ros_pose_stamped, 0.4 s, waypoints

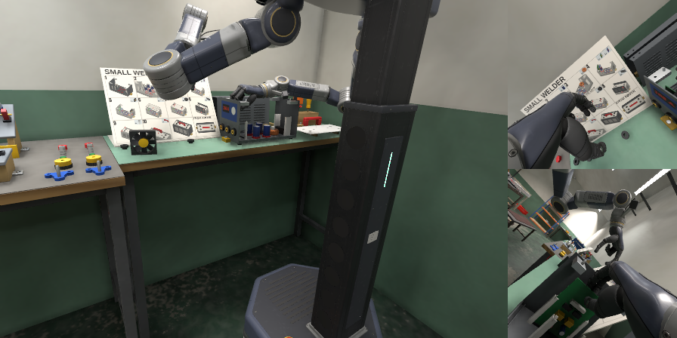R 441 117 956, 17 62 -76, -6 78 62, 8, tips 15 36 124, 25 61 126, 6 58 125, -10 43 56, -22 42 51. L 465 303 1038, 0 0 -100, -100 1 0, 60, tips 15 -10 124, 24 -84 125, 6 -84 125, -10 -41 66, -21 -40 59. Base. Camera -551 689 1104, 78 -53 -34, -55 -83 5
right_pose: {position: {x: 0.4410, y: 0.1174, z: 0.9555}, orientation: {x: 0.000, y: 0.939, z: 0.332, w: 0.089}}
right_gripper: {position: 0.0082}
right_thumb: {thumb_x: 0.0148, thumb_y: 0.0360, thumb_z: 0.1241}
right_index: {index_x: 0.0246, index_y: 0.0608, index_z: 0.1262}
right_middle: {middle_x: 0.0061, middle_y: 0.0576, middle_z: 0.1252}
right_ring: {ring_x: -0.0098, ring_y: 0.0427, ring_z: 0.0560}
right_little: {little_x: -0.0218, little_y: 0.0418, little_z: 0.0510}
left_pose: {position: {x: 0.4650, y: 0.3027, z: 1.0384}, orientation: {x: 0.704, y: -0.710, z: -0.001, w: 0.000}}
left_gripper: {position: 0.0598}
left_thumb: {thumb_x: 0.0148, thumb_y: -0.0096, thumb_z: 0.1242}
left_index: {index_x: 0.0238, index_y: -0.0844, index_z: 0.1254}
left_middle: {middle_x: 0.0062, middle_y: -0.0844, middle_z: 0.1254}
left_ring: {ring_x: -0.0103, ring_y: -0.0406, ring_z: 0.0664}
left_little: {little_x: -0.0214, little_y: -0.0395, little_z: 0.0592}
base: {forward: 0.0000, left: 0.0000, turn_left: 0.000}

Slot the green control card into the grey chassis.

right_pose: {position: {x: 0.4404, y: 0.1190, z: 0.9559}, orientation: {x: -0.001, y: 0.939, z: 0.331, w: 0.089}}
right_gripper: {position: 0.0122}
right_thumb: {thumb_x: 0.0148, thumb_y: 0.0361, thumb_z: 0.1241}
right_index: {index_x: 0.0246, index_y: 0.0609, index_z: 0.1262}
right_middle: {middle_x: 0.0071, middle_y: 0.0668, middle_z: 0.1283}
right_ring: {ring_x: -0.0100, ring_y: 0.0425, ring_z: 0.0559}
right_little: {little_x: -0.0215, little_y: 0.0418, little_z: 0.0509}
left_pose: {position: {x: 0.4650, y: 0.3032, z: 1.0383}, orientation: {x: 0.704, y: -0.710, z: 0.000, w: 0.001}}
left_gripper: {position: 0.0704}
left_thumb: {thumb_x: 0.0147, thumb_y: 0.0118, thumb_z: 0.1230}
left_index: {index_x: 0.0156, index_y: -0.1055, index_z: 0.1234}
left_middle: {middle_x: 0.0060, middle_y: -0.0435, middle_z: 0.0763}
left_little: {little_x: -0.0213, little_y: -0.0395, little_z: 0.0586}
